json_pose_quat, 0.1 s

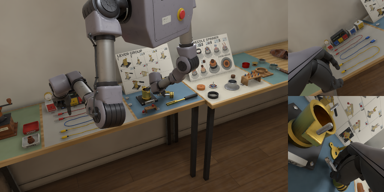R 282 -371 812, -26 -31 -91, 74 -67 1, 7, tips 15 35 124, 21 58 125, 5 57 125, -12 41 57, -28 39 52. L 330 300 1030, 0 0 -100, -94 34 0, 14, tips 15 -26 124, 22 -66 126, 5 -44 74, -11 -40 66, -27 -38 59. Base. Camera -647 735 1669, 61 -60 -51, -73 -68 -8
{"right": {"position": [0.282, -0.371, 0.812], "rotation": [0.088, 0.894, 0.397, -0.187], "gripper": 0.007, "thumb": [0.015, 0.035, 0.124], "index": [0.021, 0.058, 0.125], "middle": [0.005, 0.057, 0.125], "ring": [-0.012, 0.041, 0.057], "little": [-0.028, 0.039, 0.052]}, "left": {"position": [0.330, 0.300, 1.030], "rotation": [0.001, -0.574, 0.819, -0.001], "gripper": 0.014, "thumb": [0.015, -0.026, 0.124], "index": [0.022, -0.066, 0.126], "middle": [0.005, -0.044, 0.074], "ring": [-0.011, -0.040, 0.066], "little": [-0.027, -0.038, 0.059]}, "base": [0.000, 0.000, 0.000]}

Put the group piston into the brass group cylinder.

{"right": {"position": [0.280, -0.372, 0.821], "rotation": [0.058, 0.902, 0.414, -0.111], "gripper": 0.000, "thumb": [0.019, 0.065, 0.110], "index": [0.020, 0.043, 0.119], "middle": [0.005, 0.041, 0.117], "ring": [-0.012, 0.042, 0.056], "little": [-0.027, 0.040, 0.052]}, "left": {"rotation": [0.002, -0.574, 0.819, -0.001], "index": [0.022, -0.066, 0.125], "middle": [0.005, -0.044, 0.073], "ring": [-0.011, -0.040, 0.065], "little": [-0.027, -0.037, 0.059]}}
